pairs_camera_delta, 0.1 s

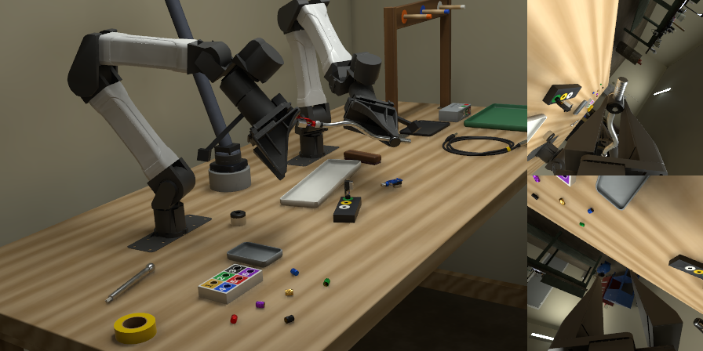R 29 -8 1353, 64 76 -12, -4 19 98, 45. L 278 -79 1597, 4 58 -81, 30 -78 -55, 23. Camera 544, -7 -95 -29

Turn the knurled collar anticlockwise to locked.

R: position x=+0 y=-2 z=-3 rotation rx=-0.1 ry=-0.1 rz=-0.9 grip=-1 | L: position x=-18 y=+7 z=+40 rotation rx=+9.7 ry=-7.0 rz=+3.7 grip=-10
